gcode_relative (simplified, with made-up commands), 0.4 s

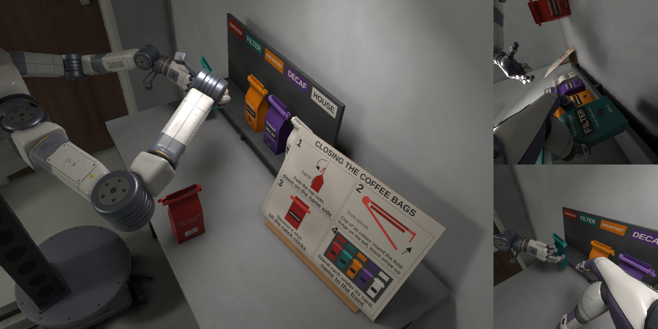R 491 -331 261, -12 56 -82, 98 20 -1, 96, tips 15 -13 123, 24 104 125, 6 106 125, -10 40 66, -21 39 59. L 657 -141 153, 85 -34 -41, 38 93 1, 62, tips 16 -7 125, 24 -84 126, 6 -84 125, -11 -43 56, -22 -42 51. Base. Camera -31 -1050 891, 50 50 -71, 72 -70 1

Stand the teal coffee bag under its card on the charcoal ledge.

T2 G91 G1 X60.2 Y-48.6 Z9.8 A-0.3 B0.3 C6.2 S47.0
